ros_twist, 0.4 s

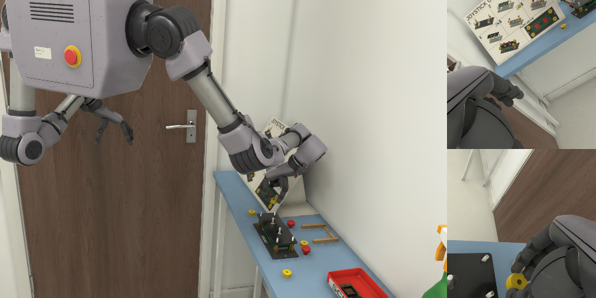R 421 -400 900, 0 -1 -100, 2 100 -1, 17, tips 15 30 124, 22 62 126, 5 62 125, -12 41 57, -28 39 52. L 320 189 1018, 0 -1 -100, -70 72 0, 96, tips 15 12 123, 26 -105 124, 5 -106 125, -16 -106 122, -40 -102 103. Base. Camera -721 -684 1484, 87 37 -34, 41 -91 6

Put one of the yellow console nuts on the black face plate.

right_twist: {linear: {x: -0.028, y: -0.030, z: 0.016}, angular: {x: 0.02, y: 0.00, z: 0.22}}
right_gripper: {position: 0.002}
right_thumb: {thumb_x: 0.000, thumb_y: 0.000, thumb_z: 0.000}
right_index: {index_x: 0.000, index_y: 0.000, index_z: 0.000}
right_middle: {middle_x: 0.000, middle_y: 0.000, middle_z: 0.000}
right_ring: {ring_x: 0.000, ring_y: 0.003, ring_z: -0.003}
right_little: {little_x: 0.000, little_y: 0.001, little_z: -0.002}
left_twist: {linear: {x: 0.000, y: 0.000, z: 0.000}, angular: {x: 0.00, y: 0.00, z: 0.00}}
left_gripper: {position: 0.096}
left_thumb: {thumb_x: 0.000, thumb_y: 0.000, thumb_z: 0.000}
left_index: {index_x: 0.000, index_y: 0.000, index_z: 0.000}
left_middle: {middle_x: 0.000, middle_y: 0.000, middle_z: 0.000}
left_ring: {ring_x: 0.000, ring_y: 0.000, ring_z: 0.000}
left_little: {little_x: 0.000, little_y: 0.000, little_z: 0.000}
cmd_vel: {linear: {x: 0.000, y: 0.000}, angular: {z: 0.000}}
